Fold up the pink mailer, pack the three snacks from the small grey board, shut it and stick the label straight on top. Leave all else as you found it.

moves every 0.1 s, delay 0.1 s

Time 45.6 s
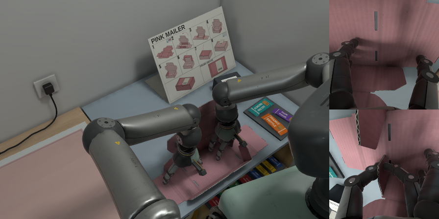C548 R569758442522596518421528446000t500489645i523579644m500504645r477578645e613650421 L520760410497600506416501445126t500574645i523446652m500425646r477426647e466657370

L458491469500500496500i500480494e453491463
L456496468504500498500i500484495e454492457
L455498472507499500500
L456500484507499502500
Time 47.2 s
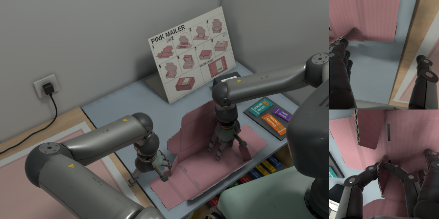C548 R568758442522596518421528446000t500489645i523578645m500504645r477578645e613650421 L493756405501599517417510445126t500576645i523426647m500425646r477426647e442653350

L535499494
L538499503i500499499
L536500508
L527500512
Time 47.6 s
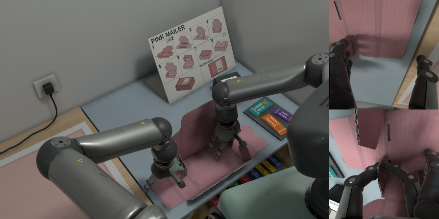C548 R568758442522596518421528446000t500489645i523578645m500504645r477578645e613649421 L507755402501598518417510445126t500576645i523427647m500426646r477426647e448655356

L519500514
L510499509r500496498
L500499501r500496498
L487500490r500496498
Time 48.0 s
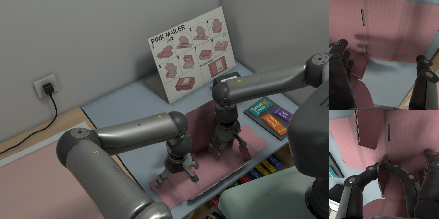C548 R568758442522596518421528446000t500489645i523579644m500504645r477578645e613649421 L516755406500599517417510445126t500576645i523426646m500426646r477428647e456656363

L476500482r500497499e480496482
L469500477499500500500e474493476
Rm500470482 L468500476497500501500
L476497473491500505500r500502501
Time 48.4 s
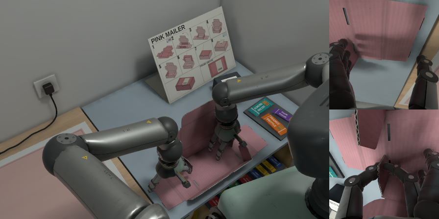C548 R568758442522596518421528446000t500489645i523579644m500504645r477578645e613650421 L507755400500599517417510445126t500576645i523426646m500426646r477424646e448654356

L487492473485499509500e512482516
L496489475482499512500e528472532
L500488479482500512500e535473535
L501492488488500508500e525484523
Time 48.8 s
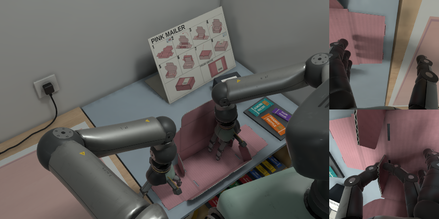C548 R568758442522596518421528446000t500489645i523578645m500504645r477578645e613650421 L499753388489599499417491445126t500576645i523426646m500426646r477425646e450647359

L500497496
Rt500525486m500467477
L500499500
hold
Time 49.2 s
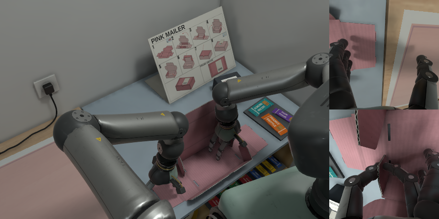C548 R568758442522596518421528446000t500489645i523578645m500504645r477578645e613650421 L498751385483598489418479446126t500576645i523426646m500426646r477426646e456643364

hold
L501500500
L501501501
hold
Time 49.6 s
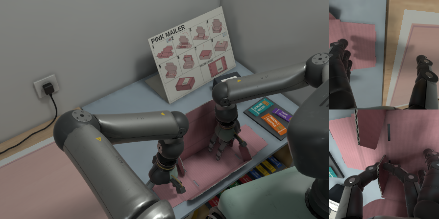C548 R568758442522596518421528446000t500489645i523578645m500504645r477578645e613650421 L499751385482598489418479446126t500576645i523426646m500426646r477426646e457643365

hold
L501500496
L507503477501499500500e500493500
L514506457503499500500e498496499
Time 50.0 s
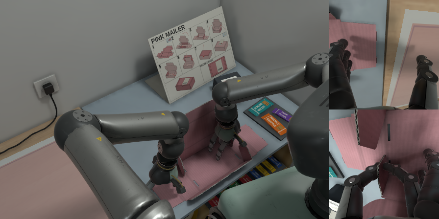C548 R568758442522596518421528446000t500489645i523578645m500504645r477578645e613650421 L499751385482598489418479446126t500576645i523426646m500426646r477426646e457643365

L522506450508500499500e499505501
L527506452511501499500
L530505462511502499500e522511516
L530506474508501499500e535504523
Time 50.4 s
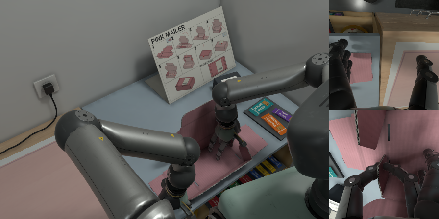C548 R568758442522596518421528446000t500489645i523578645m500504645r477578645e613650421 L507754365483599499418486444126t500576645i523426646m500426646r477426646e458644366

L530507495505500500500e537504523
L529508513e531507517
L519505520e517503508
L507500520e503498501
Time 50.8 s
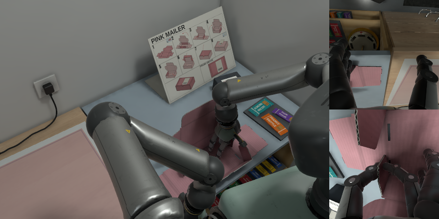C548 R568758442522596518421528446000t500489645i523579644m500504645r477578645e613650421 L520757362484598508418491444126t500576645i523426646m500426646r477426646e473647375

L490493519e485490493
L478490519e474485487
L478491524e476486487
L484495530e485490491
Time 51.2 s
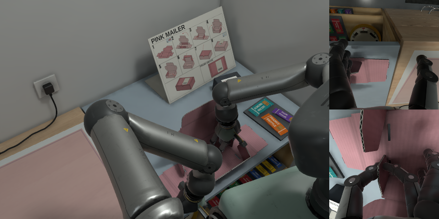C548 R569758442522596518421528446000t500489645i523579644m500504645r477578645e613649421 L517755370484598508418491444126t500576645i523426646m500426646r477426646e469644373

L496497534e497493498
L507498534
L516499532
R502505500500500499500 L521500528
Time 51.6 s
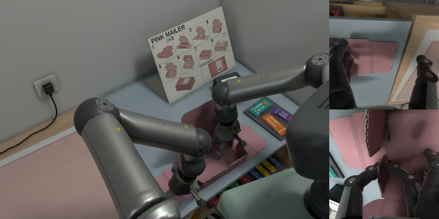C548 R568758442522596518421528446000t500489645i523579644m500504645r477578645e614650421 L515754384484598508418491444126t500576645i523426646m500426646r477427647e468640372

L522499520
R501505498 L522500512
L514501504i500493498
L503500498i500493498
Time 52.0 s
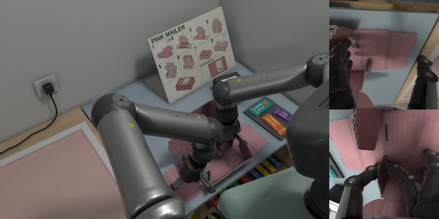C548 R569758443522596517421528446000t500489645i523577645m500503644r477578645e614650421 L523754394484598507418491444126t500576645i523430648m500426647r477426647e476642376

L488499492i500494498
L475498486499500499500e477494489
L470494482492500498500
L472486480486499497500i500501500
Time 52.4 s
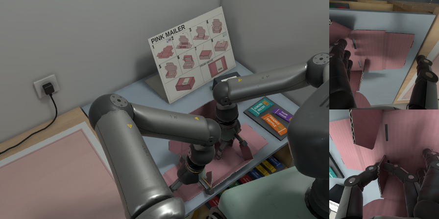C548 R569758443522596517421527446000t500489645i523577645m500503644r477578645e614650421 L519754391484598507418491444126t500576645i523424646m500426646r477426647e472641374

L482472478487498500500i500502501e486479490
L493464477490499504500i500503501e505465499
L499475485e508473501
L500491494e506489501
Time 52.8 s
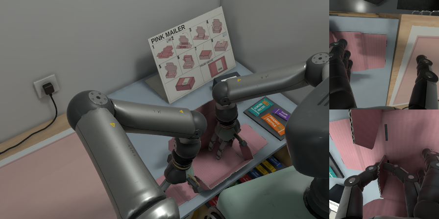C548 R568758443522596517421528446000t500489645i523576645m500503644r477578645e614649421 L511743382484598490419481445126t500576645i523425646m500426646r477426647e466631370

Le503499501
hold
hold
hold
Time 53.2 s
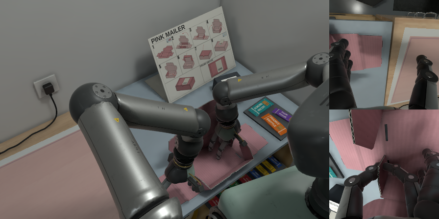C548 R569758443522596517421528446000t500489645i523577645m500503644r477578645e614650421 L511741380483598488419479445126t500576645i523426647m500426646r477426647e467628370

hold
L500500498
hold
hold
L500499500
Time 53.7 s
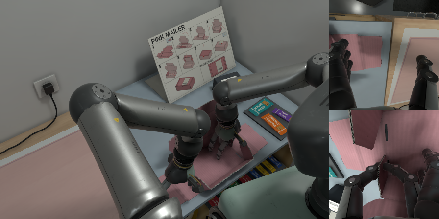C548 R569758443522596517421528446000t500489645i523577645m500503644r477578645e614649421 L511741380483598488419479445126t500576645i523426647m500426646r477426647e467628370

hold
L490504497
L471513493500499500500
L457519491
L453521490500499500500
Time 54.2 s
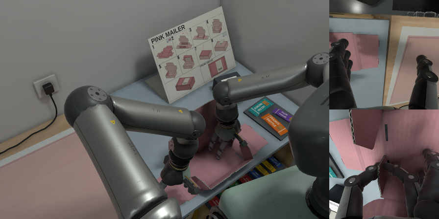C548 R569758443521596517421527446000t500489645i523577645m500503644r477578645e614649421 L505744379483598488419479445126t500576645i523426647m500426646r477426647e462630367

L457520491
L466519492e477514481
L477519494e485519487
L490520498e495521496
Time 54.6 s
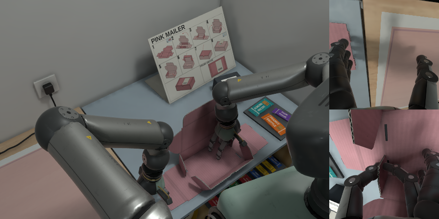C548 R568758442522596517421528446000t500489645i523576645m500503644r477578645e614649421 L487753375483598488420479444126t500576645i523426647m500426646r477426647e450635358

L499516501
L505507503
L507501504
L508500504
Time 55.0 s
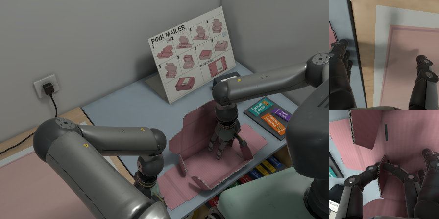C548 R568758443522596517421528446000t500489645i523577645m500503644r477578645e614650421 L485759375483598488420479444126t500576645i523426647m500426646r477426647e449641357

L506500503
Li500497499
Rt500526485m500468478 Li500495498
Li500494497
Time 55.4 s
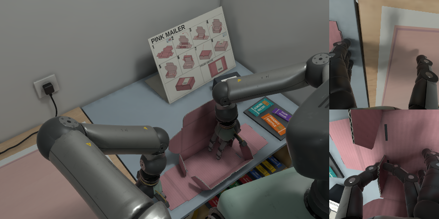C548 R568758442522596517421528446000t500489645i523576645m500503644r477578645e614650421 L486759376483598488420479444126t500576645i523430648m500428647r477428647e450641359

Li500493497r500497499
L503499501501499499500i500492497m500497499
L502497501503500496500i500491497r500496499
L502494501505500494500e482502481
L502490501505500494500i500490496m500496499r500496498e480505478
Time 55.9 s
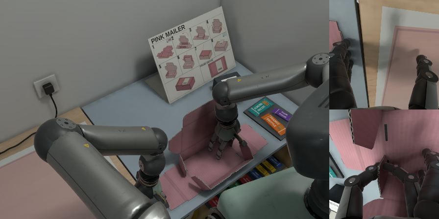C548 R568758443522596517421528446000t500489645i523576645m500503644r477578645e614650421 L486759376486598489419482444126t500575645i523430648m500428647r477428648e448641357

L501489500504500494500i500498499m500499500r500499499
L503490501505500493500i500503501m500501500r500501500
L507490504505500493500
L510491507505500493500
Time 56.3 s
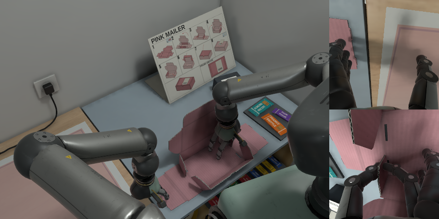C548 R569758443522596517421528446000t500489645i523576645m500503644r477578645e614649421 L488755377496600497418494443126t500575645i523423645m500425646r477425646e440642347

L503494502501500498500
L488498490495500507500
L484503487493500511500
L491509493495500508500
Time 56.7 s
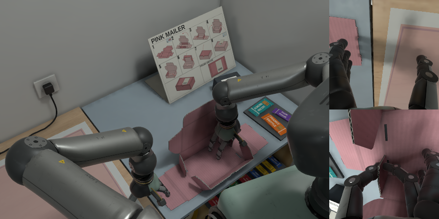C548 R568758442522596517421528446000t500489645i523576645m500503644r477578645e614649421 L487753377497600497418496443126t500576645i523425646m500426646r477425646e439641346

L498513498497500504500
L500514499497500503500
L503511501
L509504505
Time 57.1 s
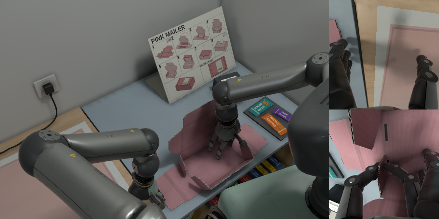C548 R568758442522596517421528446000t500489645i523576645m500503644r477578645e614649421 L484758375488599491419485443126t500576645i523425646m500426646r477425646e443644351

L511498507501500500500
L510493506502500498500
L509490506504500495500e494494494
L509490506505500493500e491493489
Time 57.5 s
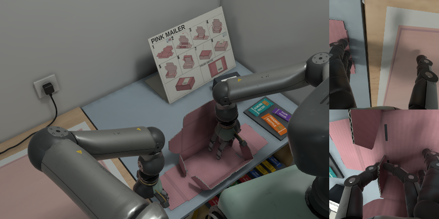C548 R569758443522596517421527446000t500489645i523576645m500503644r477578645e614649421 L488758378489599492419486443126t500576645i523425646m500426646r477425646e445644354

L511493507506500491500
L514495509507500490500
L517497509508500489500
L522500510508500489500
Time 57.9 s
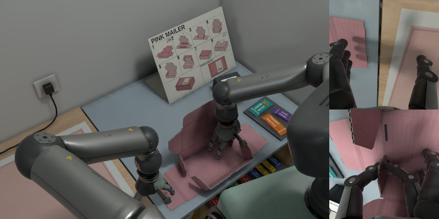C548 R569758443522596517421528446000t500489645i523576645m500503644r477578645e614649421 L493755381501600501418502443126t500576645i523425646m500426646r477425646e440643348

L523503510507500490500t500498501i500502501m500502501r500502501
L522505509506500492500t500494502i500504501m500504501r500504501
L520506509505500494500t500497500m500503500r500503500
L518506508504500495500t500496502m500502501r500502501e502508503
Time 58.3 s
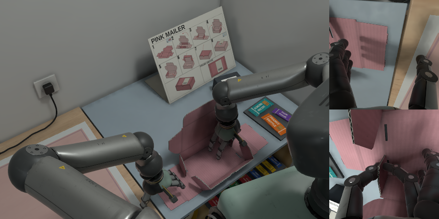C548 R568758443522596517421528446000t500489645i523576645m500503644r477578645e614649421 L503756386516598511420519444126t500574646i523427647m500428647r477427647e438647344

L514501505503500496500t500490503i500506502m500505502r500505502e502502503
L509493502502500497500t500499499i500502500m500502500r500502500e498499498
L506488500502500497500t500500498i500503499m500502499r500502499e498496496
L505487499502500498500t500502497m500501498r500501498e497495496
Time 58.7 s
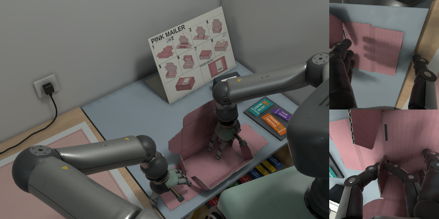C548 R569758443522596517421528446000t500489645i523576645m500503644r477578645e614649421 L509756389522596515421527445117t500567648i523432648m500432648r477432648e438649345

L505488499502500498500t500499498i500502499m500502499r500502499
L505489500502500497500t500497499i500504499m500504499r500504499
L506491500503500496500t500496500i500505500m500504500r500504500
L507494500503500495500t500496500i500505500m500505500r500505500
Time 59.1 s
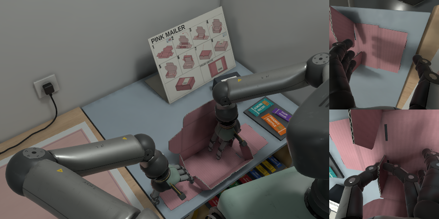C548 R569758443522596517421528446000t500489645i523576645m500503644r477578645e614650421 L511751388526595518422531445115t500567645i523435647m500435647r477435647e436647342

L507495500504500494500t500497500i500505500m500505500r500505500
L507495501504500494500t500497500m500505500r500505500
L507495501504500495500t500497500i500505500m500505500r500505500
L507495500504500495500t500497500m500504500r500504500
